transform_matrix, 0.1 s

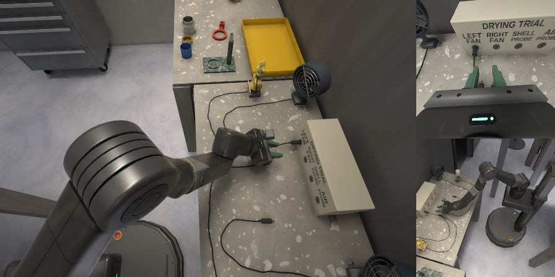R 701 408 78, 82 7 -56, 8 -100 0, 30. Base. Camera 448 151 714, 2 45 -89, 100 -7 -1
matrix: 0.562 0.078 0.823 0.701 0.040 -0.997 0.067 0.408 0.826 -0.004 -0.564 0.078; gripper: 0.030
base: 0.000 0.000 0.000

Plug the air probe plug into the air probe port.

matrix: 0.571 0.113 0.813 0.673 0.064 -0.994 0.093 0.390 0.818 -0.001 -0.575 0.057
